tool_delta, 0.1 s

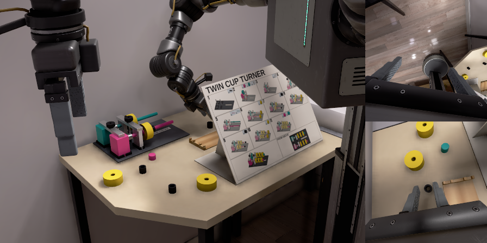R 71 611 1382, 46 80 38, 63 1 -78, 32. L -156 230 498, 0 100 0, -12 0 99, 110. Camera 668, -2 42 91, 100 4 0

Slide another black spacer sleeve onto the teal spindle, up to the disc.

R502502510499507501500 L499500499500500500500
